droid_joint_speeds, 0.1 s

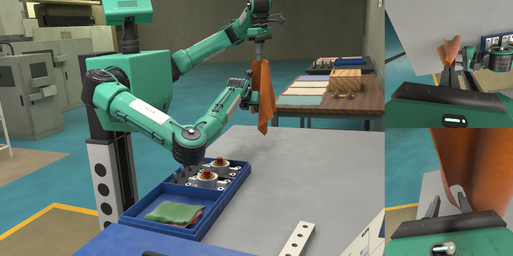R joints 65 11 -70 104 74 -52 -5, 487 219 198, 0 84 -54, 100 -1 -1, 45. L joints 119 45 -90 101 -65 106 -140, 528 225 399, -1 0 -100, -34 -94 1, 3. Torso joints 678. Base. Camera 871 -1184 526, -42 87 -27, 91 41 -7

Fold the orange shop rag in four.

[0.00, -0.05, -0.01, -0.06, -0.02, 0.01, -0.01, 0.59, 0.00, 0.00, 0.00, 0.00, 0.00, 0.00, 0.00, 0.95, 0.000, 0.000, 0.000, 0.00]
